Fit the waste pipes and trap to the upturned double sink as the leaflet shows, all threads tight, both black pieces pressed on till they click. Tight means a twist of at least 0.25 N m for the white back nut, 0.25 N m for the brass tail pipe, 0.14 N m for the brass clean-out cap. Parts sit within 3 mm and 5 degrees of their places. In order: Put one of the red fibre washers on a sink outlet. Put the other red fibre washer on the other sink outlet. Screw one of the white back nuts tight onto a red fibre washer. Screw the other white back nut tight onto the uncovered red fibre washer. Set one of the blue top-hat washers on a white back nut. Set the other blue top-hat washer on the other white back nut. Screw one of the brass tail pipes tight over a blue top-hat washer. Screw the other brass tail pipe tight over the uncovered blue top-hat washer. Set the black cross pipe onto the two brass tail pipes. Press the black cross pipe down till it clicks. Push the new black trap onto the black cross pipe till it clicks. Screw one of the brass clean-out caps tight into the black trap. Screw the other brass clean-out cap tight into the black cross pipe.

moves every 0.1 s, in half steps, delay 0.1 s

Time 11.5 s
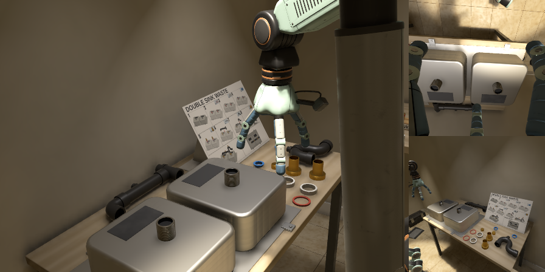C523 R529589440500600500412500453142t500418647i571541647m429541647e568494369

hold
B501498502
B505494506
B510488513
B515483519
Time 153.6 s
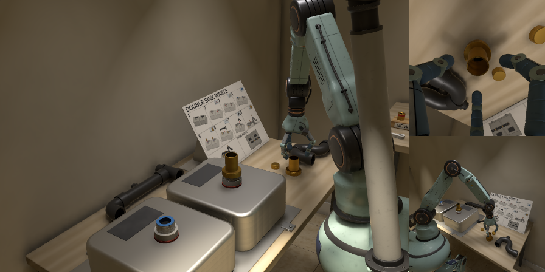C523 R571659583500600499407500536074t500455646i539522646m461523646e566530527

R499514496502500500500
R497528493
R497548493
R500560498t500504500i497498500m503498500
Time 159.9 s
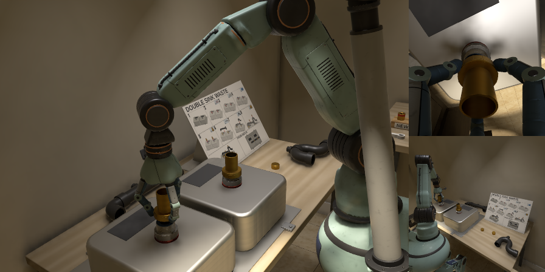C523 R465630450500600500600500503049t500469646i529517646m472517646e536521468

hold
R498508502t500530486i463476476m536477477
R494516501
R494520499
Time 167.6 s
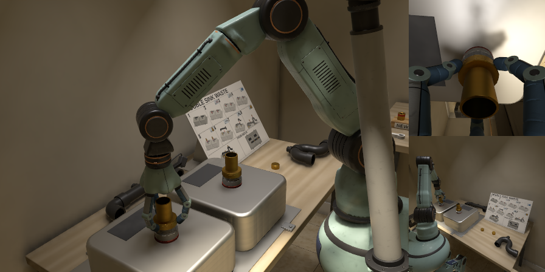C523 R464636450500600500532500405049t500469645i531517646m472517646e533523468

R502500502500616500500m536477477
R502500502500618500500
R502500502500618500500
R502500502500618500500
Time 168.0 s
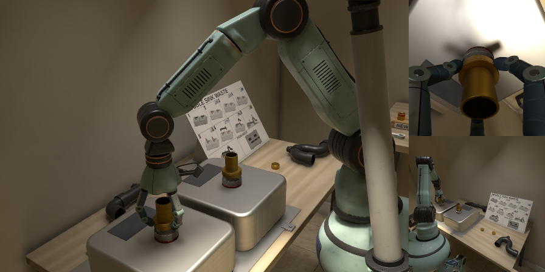C523 R464636450500600500448500414049t500470645i531517646m473517646e533523468

R502500500500620500500
R502500500500620500500
R502500500500618500500
R502500500500620500500
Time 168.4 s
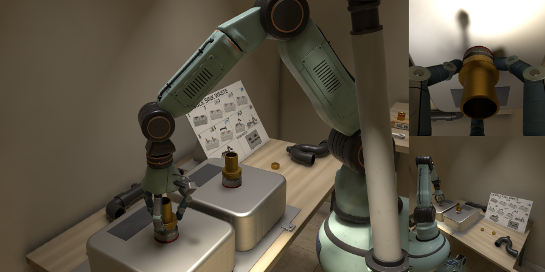C523 R465636450500600500401500487049t500469645i531517646m473517646e534523468

R500500500500618500500
R500500500498620500500
R500500500498616500500i460481477m535477477
R500502500500618500500
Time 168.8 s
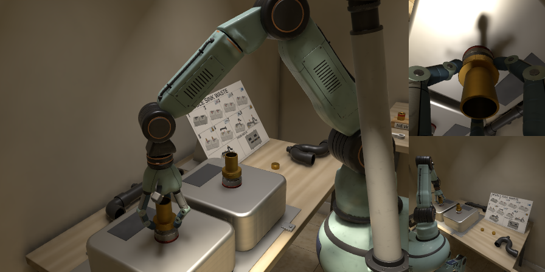C523 R465636450500600500421500561049t500469645i531516646m473517646e534522468

R500500500500618498500
R500500500500618498500
R498502500500616500500
R500500500500612500500
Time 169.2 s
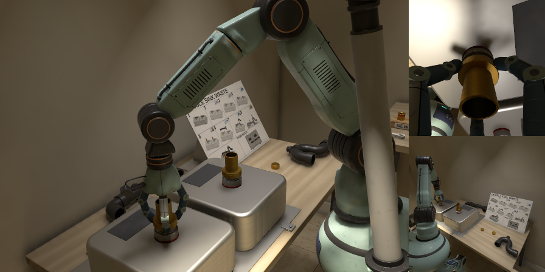C523 R465636449500600500509500600049t500469645i530517646m472516646e533523467

R500500502500592500500
R500502502500562500500t500522491i469485486m528482485
R500500500500536500500t500508498i489494497m511493497
Rt500499500i501500500m500501500
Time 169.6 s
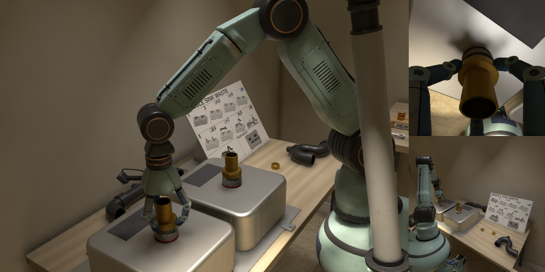C523 R464636449500600500561500579049t500469645i530517646m472516646e533523467

R502502500500500500500t500497500i503502500m498502500
R502502500500488500500t500496500i504503500m496502500
R502500500500460500500t500492500i506504500m493504500
R502498500500432500500t500492500
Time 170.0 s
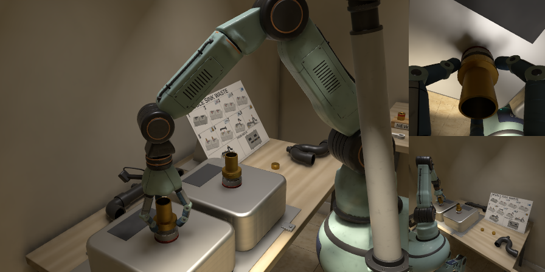C523 R465637449500600500560500580057t500464646i534519646m469518646e533523467

R500498500500412500500t500495500i502501500
R500500502500398500500t500498501i500500501
R502500502500394500500
R502500502500392500500
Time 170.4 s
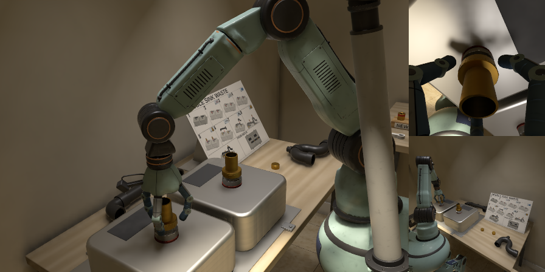C523 R465636450500600500496500600068t500458646i537521646m464521646e533523468

R502500502500390500500
R500500502500390500500
R500500502500392500500
R500500502500392500500
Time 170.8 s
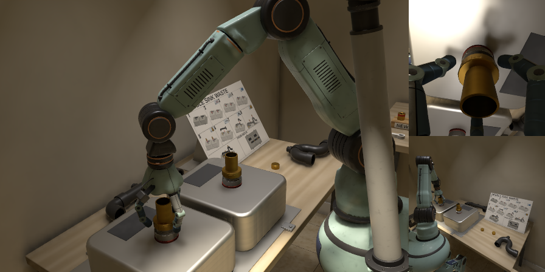C523 R465636450500600500430500572068t500458647i537521647m464521646e534523468

R500500502500390500500
R498500502500392500500
R498500502500392500500
R498500502500394500500
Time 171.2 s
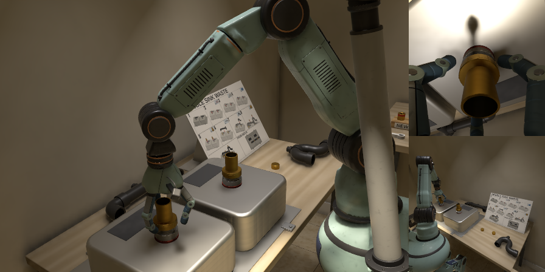C523 R465636450500600500400500498068t500458647i537521647m464521646e534523468

R498500502500392500500
R498500500500392500500
R498500500500392500500
R498500500502392502500
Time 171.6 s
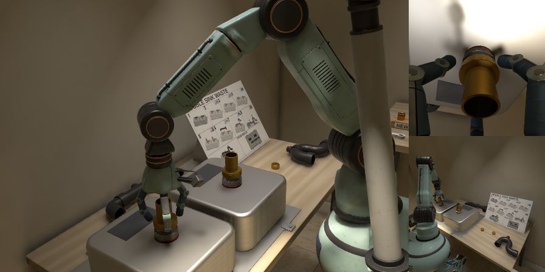C523 R464636451500600500441500419068t500458647i537521647m464521646e533523468

R498500500502392502500
R498500498500392500500
R498500498500392500500
R500500498500394500500t500505500i495498500m504498501
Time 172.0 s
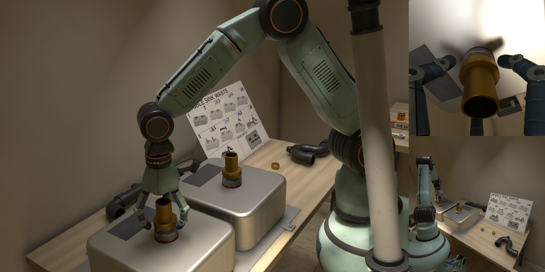C523 R464636450500600500508500400068t500458647i537521647m464521646e533523468

R500500498500404500500
R500500498500418500500t500505500i495498500m504498500
R500500498500444500500t500505500i495497500m505497500
R500500498500470500500t500505500i495497500m505497500
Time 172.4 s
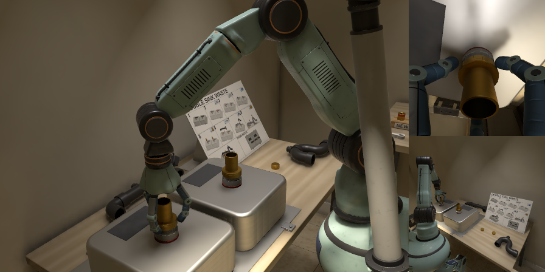C523 R464636450500600500575500434059t500463647i532519647m467519647e533523468

R500500500500486500500t500505500i499499500
Rt500501500i499498500m501500500
Rt500513496i484489494m516491494
Rt500524490i469481484m530483485
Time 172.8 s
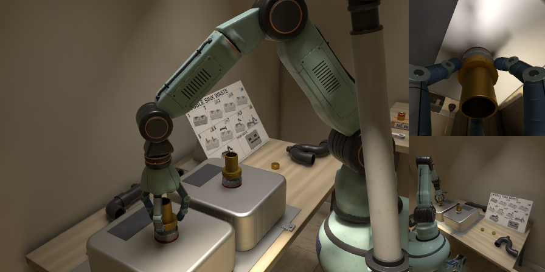C523 R464636450501600500581499442054t500466647i531519647m470518647e533523468

R498500500500504502500t500533484i460475474m539477475
R498500500500528502500t500531485i461476475m538478476
R500500502500556500500
R500500502500586500500
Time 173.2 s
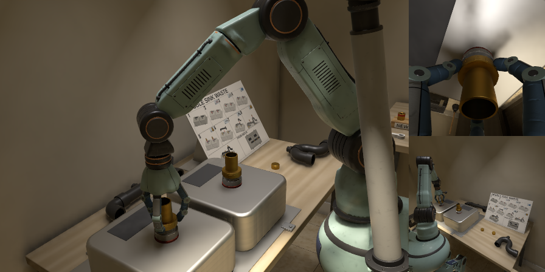C523 R464636450500600500576500435049t500469646i530517646m472517646e533523468

R500500502500608500500i460477475
R500500502500614500500
R502500502500618500500
R502500502500620500500
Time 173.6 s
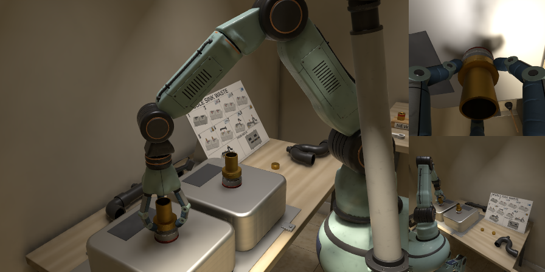C523 R464637450500600500512500401049t500469646i530517646m473517646e533523468

R502500502500620500500
R502500502500620500500
R502500502498618500500
R502500502498618500500i460478476
